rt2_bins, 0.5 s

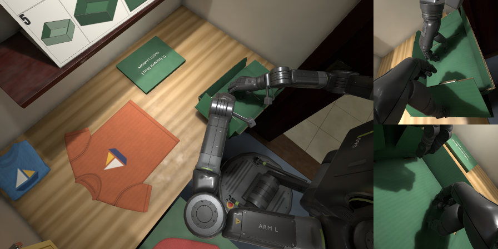R 446 -130 16, 2 2 -100, 93 38 3, 27, tips 17 29 122, 20 71 125, 4 71 125, -12 73 122, -28 75 110. L 440 22 97, -1 3 -100, -24 97 3, 84, tips 14 3 124, 21 -96 126, 4 -96 125, -12 -97 122, -27 -96 107. Base. Camera 368 413 857, 19 -31 -93, -76 -64 6

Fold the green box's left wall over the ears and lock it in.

0 128 128 128 128 128 128 164 128 128 128 128 128 128 128 128 128 128 128 128 128 128 128 130 131 133 99 121 137 36 128 128 128 128 128 128 128 128 128 128 128 128 128 128 128 128 128 128
